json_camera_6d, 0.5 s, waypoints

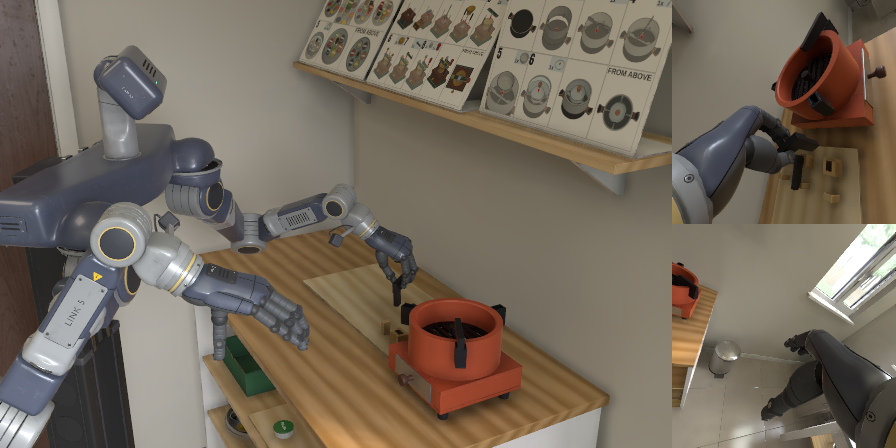R -103 161 986, 25 88 40, 97 -24 -8, 96, tips 15 -12 123, 21 106 124, 4 106 125, -13 107 122, -28 104 102. L 151 134 1706, 24 84 49, -87 -3 48, 8, tips 16 -35 125, 24 -57 126, 7 -57 126, -10 -42 56, -22 -42 51. Base. Camera 929, -1 -93 -36
{"right": {"position": [-0.103, 0.161, 0.986], "rotation": [-0.026, -0.409, 0.912, 0.968, -0.238, -0.079], "gripper": 0.096, "thumb": [0.015, -0.012, 0.123], "index": [0.021, 0.106, 0.124], "middle": [0.004, 0.106, 0.125], "ring": [-0.013, 0.107, 0.122], "little": [-0.028, 0.104, 0.102]}, "left": {"position": [0.151, 0.134, 1.706], "rotation": [-0.421, 0.544, -0.726, -0.874, -0.030, 0.485], "gripper": 0.008, "thumb": [0.016, -0.035, 0.125], "index": [0.024, -0.057, 0.126], "middle": [0.007, -0.057, 0.126], "ring": [-0.010, -0.042, 0.056], "little": [-0.022, -0.042, 0.051]}, "base": [0.000, 0.000, 0.000]}

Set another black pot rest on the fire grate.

{"right": {"position": [-0.104, 0.161, 0.986], "rotation": [-0.026, -0.408, 0.913, 0.968, -0.239, -0.080], "gripper": 0.096, "thumb": [0.015, -0.012, 0.123], "index": [0.021, 0.106, 0.124], "middle": [0.004, 0.106, 0.125], "ring": [-0.013, 0.107, 0.122], "little": [-0.028, 0.104, 0.102]}, "left": {"position": [0.157, 0.111, 1.670], "rotation": [-0.830, 0.416, -0.371, -0.474, -0.176, 0.863], "gripper": 0.000, "thumb": [0.015, -0.048, 0.121], "index": [0.023, -0.052, 0.124], "middle": [0.006, -0.050, 0.123], "ring": [-0.010, -0.043, 0.055], "little": [-0.022, -0.042, 0.051]}, "base": [0.000, 0.000, 0.000]}
